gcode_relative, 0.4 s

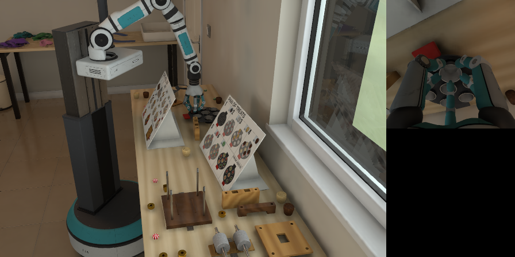R 448 289 901, 0 0 -100, 64 77 0, 42, tips 0 -30 146, 28 -10 146, 17 23 146, -17 23 146, -28 -9 146. Base. Camera 1280 -1492 1773, -38 80 -46, 91 42 0

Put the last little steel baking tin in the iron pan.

G91 G1 X0.2 Y0.4 Z-12.7 A0.0 B0.0 C0.0 S43.6
M100 (thumb) 0.0 -4.0 1.1
M100 (index) 6.1 -1.3 2.0
M100 (middle) 3.8 4.5 1.5
M100 (ring) -2.9 3.9 0.9
M100 (little) -6.9 -1.5 2.1
